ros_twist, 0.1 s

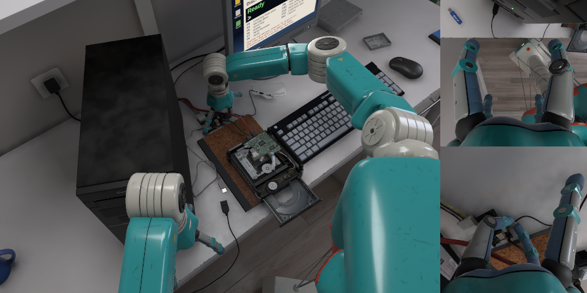R 434 -553 12, -2 -5 -100, -86 50 -1, 6, tips 0 -10 123, 91 0 113, 0 9 122, -88 0 115. L 416 -46 276, 0 0 -100, 0 -100 0, 126, tips 0 73 123, 73 0 123, 0 -73 123, -73 0 123. Camera 269 138 937, 14 -52 -84, -99 -16 -7

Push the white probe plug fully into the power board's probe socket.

right_twist: {linear: {x: -0.001, y: 0.000, z: 0.010}, angular: {x: 0.04, y: -0.03, z: -0.09}}
right_gripper: {position: 0.000}
right_thumb: {thumb_x: 0.000, thumb_y: 0.000, thumb_z: 0.000}
right_index: {index_x: 0.000, index_y: 0.000, index_z: 0.000}
right_middle: {middle_x: 0.000, middle_y: 0.000, middle_z: 0.000}
right_ring: {ring_x: 0.000, ring_y: 0.000, ring_z: 0.000}
left_twist: {linear: {x: 0.000, y: 0.000, z: 0.000}, angular: {x: 0.00, y: 0.00, z: 0.00}}
left_gripper: {position: 0.126}
left_thumb: {thumb_x: 0.000, thumb_y: 0.000, thumb_z: 0.000}
left_index: {index_x: 0.000, index_y: 0.000, index_z: 0.000}
left_middle: {middle_x: 0.000, middle_y: 0.000, middle_z: 0.000}
left_ring: {ring_x: 0.000, ring_y: 0.000, ring_z: 0.000}
